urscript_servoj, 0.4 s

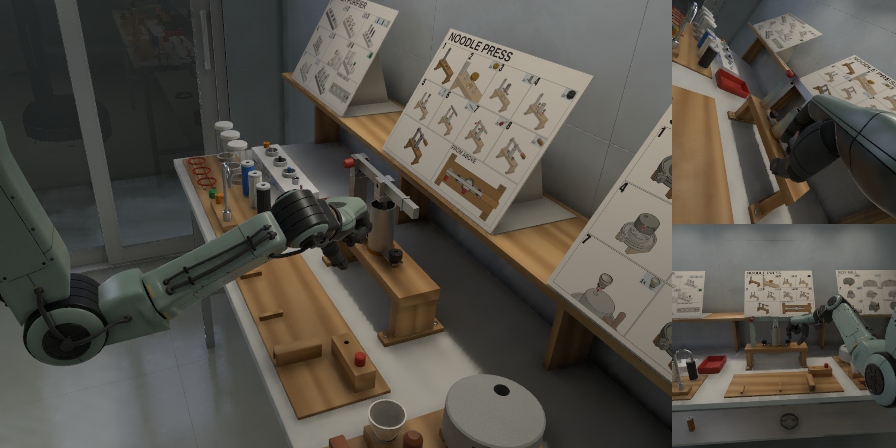R joints -1 7 106 39 -67 -53, 631 152 181, 35 19 -92, 57 73 37, 19, tips 20 30 149, 20 83 150, 8 52 90, -13 48 80. Torso joints 745. Camera 280 -692 746, 32 81 -49, 94 -35 2
servoj([-0.0120, 0.1173, 1.8483, 0.6890, -1.1736, -0.9243])
rq_move(213)
set_thumb([0.020, 0.030, 0.149])
set_index([0.020, 0.083, 0.150])
set_middle([0.008, 0.052, 0.090])
set_ring([-0.013, 0.048, 0.080])
set_torso([0.745])

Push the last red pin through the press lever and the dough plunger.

servoj([0.1573, 0.1896, 1.7293, 0.7311, -1.3901, -0.7918])
set_middle([0.007, 0.052, 0.089])
set_ring([-0.013, 0.048, 0.079])
